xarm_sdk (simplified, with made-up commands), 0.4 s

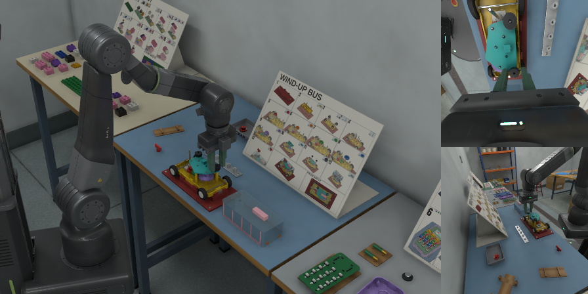R 460 110 895, 0 0 -100, 90 44 0, 29. Base. Camera 130 -1336 1980, 19 80 -57, 97 -23 0
arm.set_servo_cartesian([460.3, 109.5, 895.0, -179.9, -0.4, 116.4])
arm.set_gripper_position(222)
base.move(0.0, 0.0, 0.0)

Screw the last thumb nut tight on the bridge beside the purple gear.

arm.set_servo_cartesian([459.4, 109.3, 895.2, -180.3, -0.5, 168.0])
base.move(0.1, 0.0, 0.0)
